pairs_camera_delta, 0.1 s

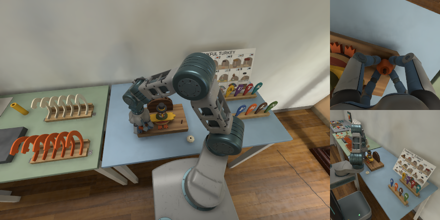R -129 94 769, 0 58 81, -94 -28 20, 38, tips 0 -28 157, 27 0 157, 0 29 157, -28 0 157. Base. Head -7 54. Camera 742, 0 -59 -81

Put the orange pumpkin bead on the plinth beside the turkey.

position x=+0 y=+0 z=+0 rotation rx=+0.0 ry=-0.1 rz=+0.0 grip=+4 thumb thumb_x=+0 thumb_y=-3 thumb_z=+0 index index_x=+3 index_y=+0 index_z=+0 middle middle_x=+0 middle_y=+3 middle_z=+0 ring ring_x=-3 ring_y=+0 ring_z=+0 | base forward=+0 left=+0 turn_left=+0.0
